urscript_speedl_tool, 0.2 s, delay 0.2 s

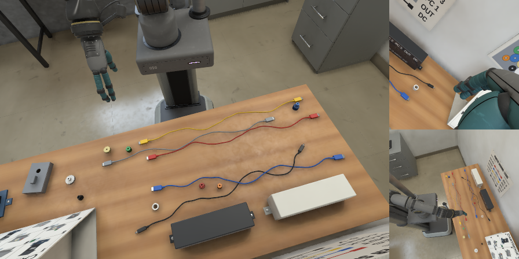R -247 410 378, 0 100 0, 9 0 -100, 81, tips 13 -10 103, 18 89 104, 3 90 105. Base. Camera 769, -7 87 49, 100 8 0

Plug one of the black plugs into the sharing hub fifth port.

speedl(in_tool([0.001, 0.002, 0.001, 0.00, 0.00, 0.00]), a=5)
rq_move(0)
set_thumb([0.000, 0.000, 0.000])
set_index([0.000, 0.000, 0.000])
set_middle([0.000, 0.000, 0.000])
set_base([0.255, 0.062, 0.26])
